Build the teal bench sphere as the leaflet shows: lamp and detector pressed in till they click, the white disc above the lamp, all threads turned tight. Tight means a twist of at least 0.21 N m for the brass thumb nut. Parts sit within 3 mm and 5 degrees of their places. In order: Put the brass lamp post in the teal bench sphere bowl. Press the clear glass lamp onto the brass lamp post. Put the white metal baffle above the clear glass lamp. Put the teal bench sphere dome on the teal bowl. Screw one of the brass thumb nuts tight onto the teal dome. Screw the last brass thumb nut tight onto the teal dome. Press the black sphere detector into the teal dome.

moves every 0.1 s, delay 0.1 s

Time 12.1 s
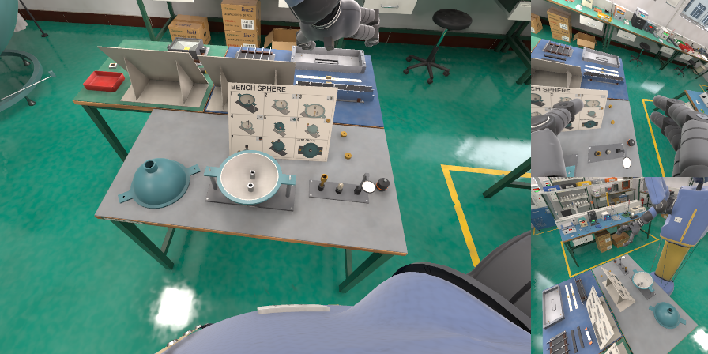C555 R543579402540562567592469475111t500429677i515563678m485563678e573439334 E487555

R504549497488500507500t500508500i500488500m500488500e543539530
R504550496488499507500t500509500i500488500m500488500e543542527
R504549496489499507500t500509500i500488500m500488500e543543524
R504549495489499507500t500510500i500488500m500488500e543544521
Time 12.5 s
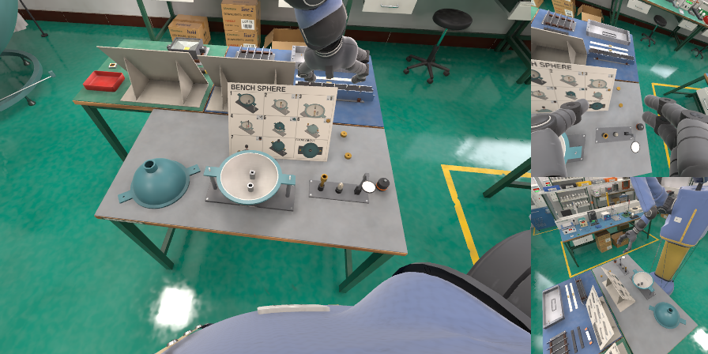C555 R546602401533577555594474480087t500439677i515549678m485549678e589454347 E487555

R504548495489500507500t500510500i500488500m500488500e542545519
R505548494489500507500t500511500i500488500m500488500
R504548494489499507500t500512500i500488500m500488500e545553515
R504547494489499507500t500512500i500495500m500495500e549559512
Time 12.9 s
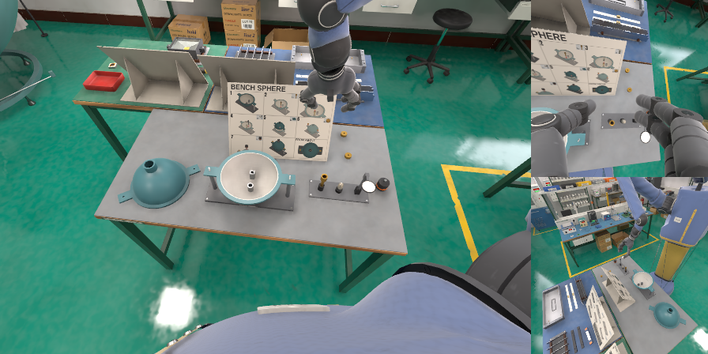C555 R548625399525588541597480484061t500451677i515535678m485535678e603472355 E487555

R505547494490500507500t500512500i500495500m500495500
R505548493490500507500t500512500i500497500m500497500
R503548491489500508500t500501500i500499500m500499500
R503548490489500508500t500507498i500492498m500492498e527540502
